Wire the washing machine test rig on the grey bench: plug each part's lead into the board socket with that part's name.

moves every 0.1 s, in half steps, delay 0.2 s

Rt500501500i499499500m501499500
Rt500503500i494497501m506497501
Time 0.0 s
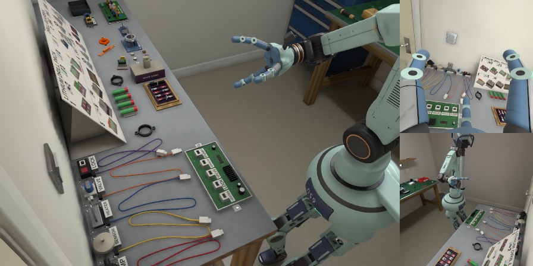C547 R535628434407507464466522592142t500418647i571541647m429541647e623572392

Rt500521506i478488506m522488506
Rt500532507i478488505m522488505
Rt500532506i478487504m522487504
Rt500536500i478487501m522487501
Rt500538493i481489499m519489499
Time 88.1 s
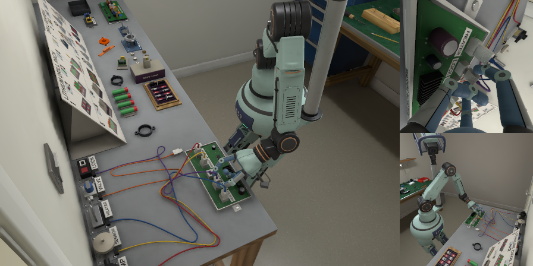C547 R525717400423559477444420480037t500529602i522513647m478513647e564598448

R497490500504498486500
R496486501507496478500
R496482501510494472500
R494480500512494468500
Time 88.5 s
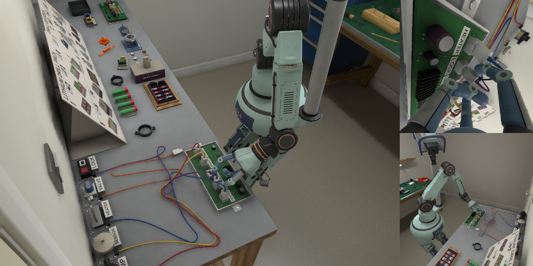C547 R525715400429567477437426477038t500528602i522513647m477513647e562594452

R496480498512494468500
R494480500512494468500
R494480500512492468500
R494480500512492468500
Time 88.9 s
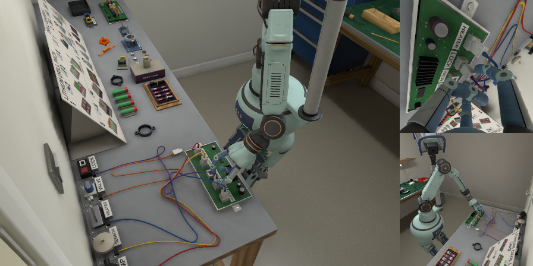C547 R524711400448583481423445468038t500529602i522513647m477513647e557588463

R496482498510494469500
R496486498509496476500
R499490499507496483500
hold
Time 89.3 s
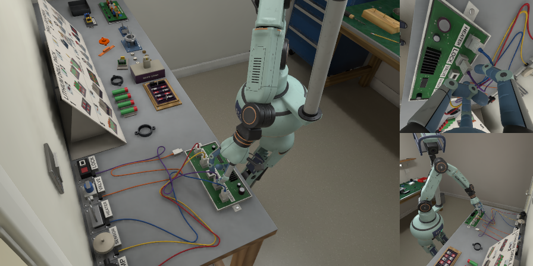C547 R523708400467593486415464462038t500529602i522513647m477513647e554585468

R500498500500498497500
hold
hold
Ri492495499m508495499
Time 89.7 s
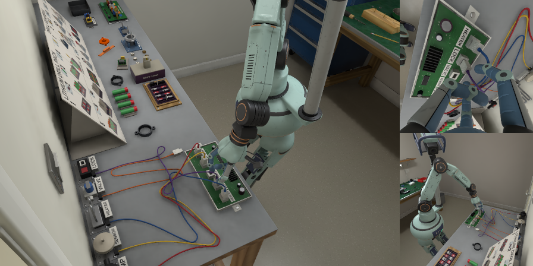C547 R523707400471595487414468460038t500529602i522513647m477513647e553585469

Ri491494501m509494501
Ri491494501m509494501
Ri489494499m511494499
Ri490494497m510495497
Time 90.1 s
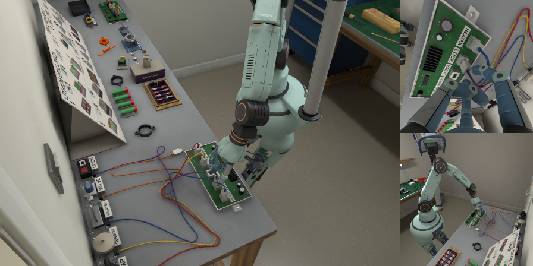C547 R523707400471595487414468460027t500529602i515509648m485509648e553585469

hold
hold
hold
Ri498499499m503499499
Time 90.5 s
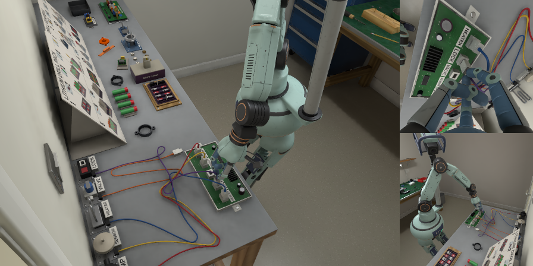C547 R523707400471595487414468460015t500528602i508504646m492504646e553585469

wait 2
R500510500
R500522500t500500499
R500528500t500500498
R500530500i498499500
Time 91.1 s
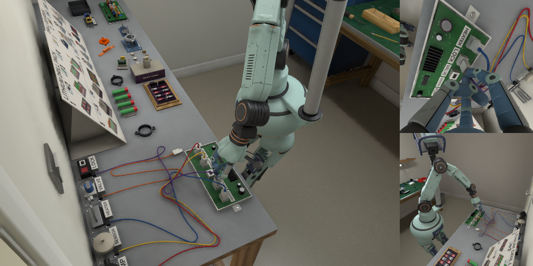C547 R523708400471595486414468460014t500528602i507504646m493504646e553586468

R500534500m503499500
R499536501t500500501i497499501m503499501
R497536500
Rt500500502i495497501m504498501
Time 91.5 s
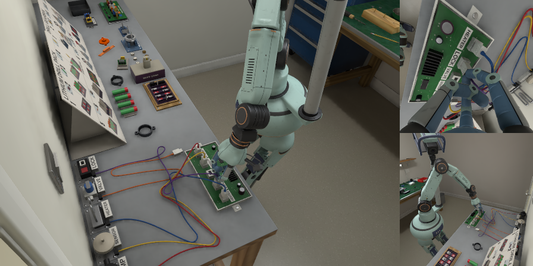C547 R524711400470594486414467460012t500529600i506504645m494504645e553586467

Ri494496500m505496501
Ri493495500m506496500
hold
R494530500
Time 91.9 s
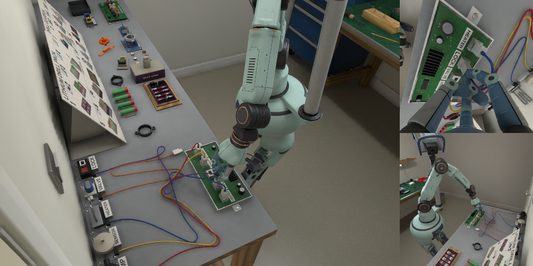C547 R524710400470594485415467460012t500528603i506503646m494503646e553586467

R494522500
R496514501
R496508501
R497508500t500500499i504504499m500503497
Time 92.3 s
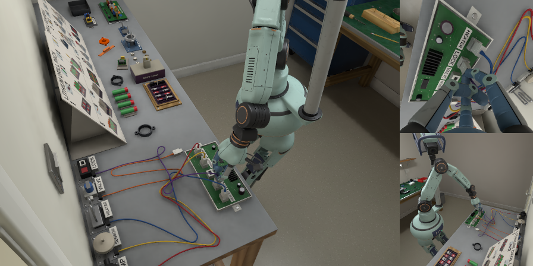C547 R524710400471595486414467460011t500529603i505502647m494502647e553586467

R499508501t500499500i507508500m501502497
Ri507509500m501502498
Rt500500501i505509499
Ri502507499
